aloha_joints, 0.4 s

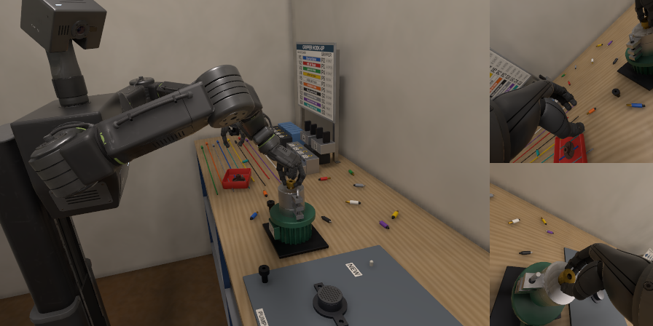R joints 109 4 -122 88 75 -76 119, 562 -4 190, 1 0 -100, 84 -54 0, 20, tips 11 23 104, 20 55 105, 4 54 104, -8 36 47, -18 35 43. L joints 109 78 -109 133 60 -67 63, 452 273 240, 0 0 -100, -100 0 0, 32, tips 12 -17 104, 20 -61 105, 5 -62 105, -8 -34 56, -18 -33 50. Torso joints 832. Base. Camera 285 -818 604, 17 91 -37, 97 -22 -9
[1.901, 1.354, -1.904, 2.323, 1.049, -1.172, 1.093, 0.39, 0.012, -0.017, 0.104, 0.020, -0.061, 0.105, 0.005, -0.062, 0.105, -0.008, -0.034, 0.056, -0.018, -0.033, 0.050, 1.895, 0.069, -2.130, 1.531, 1.314, -1.331, 2.080, 0.24, 0.011, 0.023, 0.104, 0.020, 0.055, 0.105, 0.004, 0.054, 0.104, -0.008, 0.036, 0.047, -0.018, 0.035, 0.043, 0.832, 0.000, 0.000, 0.000]

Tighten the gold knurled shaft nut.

[1.900, 1.353, -1.904, 2.323, 1.048, -1.171, 1.095, 0.39, 0.013, -0.017, 0.104, 0.020, -0.061, 0.105, 0.005, -0.062, 0.105, -0.008, -0.034, 0.056, -0.018, -0.033, 0.049, 1.915, 0.200, -2.140, 1.663, 1.175, -1.085, 1.780, 0.27, 0.011, 0.022, 0.104, 0.020, 0.057, 0.105, 0.004, 0.056, 0.105, -0.008, 0.035, 0.048, -0.018, 0.035, 0.043, 0.832, 0.000, 0.000, 0.000]
